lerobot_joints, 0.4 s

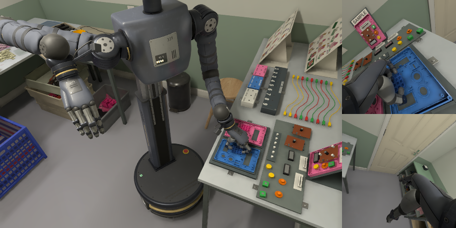R joints 53 124 -32 139 104 -58 31, 330 -370 1265, 0 0 -100, 100 0 0, 96, tips 15 -12 123, 21 106 124, 4 106 125, -13 107 122, -28 104 102. L joints -7 14 -27 108 -21 -74 66, 424 173 816, 3 -8 -100, -85 -53 1, 27, tips 16 -18 107, 16 -76 107, 6 -44 71, -10 -40 63, -22 -40 56. Torso joints 826. Base. Camera 900 -399 1740, -65 33 -68, 51 86 -7
{"right_j1.pos": 52.9, "right_j2.pos": 124.2, "right_j3.pos": -32.0, "right_j4.pos": 139.3, "right_j5.pos": 104.3, "right_j6.pos": -57.9, "right_j7.pos": 30.8, "right_grip.pos": 100, "right_thumb_x.pos": 14.9, "right_thumb_y.pos": -12.0, "right_thumb_z.pos": 123.1, "right_index_x.pos": 21.1, "right_index_y.pos": 105.7, "right_index_z.pos": 124.2, "right_middle_x.pos": 4.0, "right_middle_y.pos": 106.3, "right_middle_z.pos": 125.3, "right_ring_x.pos": -12.5, "right_ring_y.pos": 106.7, "right_ring_z.pos": 121.6, "right_little_x.pos": -28.2, "right_little_y.pos": 104.4, "right_little_z.pos": 102.2, "left_j1.pos": -6.8, "left_j2.pos": 14.2, "left_j3.pos": -27.0, "left_j4.pos": 107.5, "left_j5.pos": -21.0, "left_j6.pos": -74.3, "left_j7.pos": 66.2, "left_grip.pos": 28, "left_thumb_x.pos": 16.4, "left_thumb_y.pos": -17.9, "left_thumb_z.pos": 106.9, "left_index_x.pos": 16.1, "left_index_y.pos": -76.3, "left_index_z.pos": 107.3, "left_middle_x.pos": 6.2, "left_middle_y.pos": -43.8, "left_middle_z.pos": 70.5, "left_ring_x.pos": -9.9, "left_ring_y.pos": -40.3, "left_ring_z.pos": 62.6, "left_little_x.pos": -21.6, "left_little_y.pos": -40.1, "left_little_z.pos": 56.4, "t1.pos": 825.7, "forward.pos": 0.0, "left.pos": 0.0, "turn_left.pos": 0.0}

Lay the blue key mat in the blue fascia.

{"right_j1.pos": 52.9, "right_j2.pos": 124.1, "right_j3.pos": -31.9, "right_j4.pos": 139.3, "right_j5.pos": 104.3, "right_j6.pos": -57.9, "right_j7.pos": 30.8, "right_grip.pos": 100, "right_thumb_x.pos": 14.9, "right_thumb_y.pos": -12.0, "right_thumb_z.pos": 123.1, "right_index_x.pos": 21.1, "right_index_y.pos": 105.6, "right_index_z.pos": 124.3, "right_middle_x.pos": 3.9, "right_middle_y.pos": 106.3, "right_middle_z.pos": 125.3, "right_ring_x.pos": -12.6, "right_ring_y.pos": 106.7, "right_ring_z.pos": 121.6, "right_little_x.pos": -28.2, "right_little_y.pos": 104.3, "right_little_z.pos": 102.2, "left_j1.pos": -7.2, "left_j2.pos": 14.3, "left_j3.pos": -26.9, "left_j4.pos": 107.6, "left_j5.pos": -21.1, "left_j6.pos": -73.8, "left_j7.pos": 66.6, "left_grip.pos": 32, "left_thumb_x.pos": 15.4, "left_thumb_y.pos": -15.4, "left_thumb_z.pos": 107.3, "left_index_x.pos": 15.6, "left_index_y.pos": -78.9, "left_index_z.pos": 108.2, "left_middle_x.pos": 6.2, "left_middle_y.pos": -43.8, "left_middle_z.pos": 70.4, "left_ring_x.pos": -9.9, "left_ring_y.pos": -40.3, "left_ring_z.pos": 62.6, "left_little_x.pos": -21.4, "left_little_y.pos": -40.2, "left_little_z.pos": 56.4, "t1.pos": 825.7, "forward.pos": 0.0, "left.pos": 0.0, "turn_left.pos": 0.0}
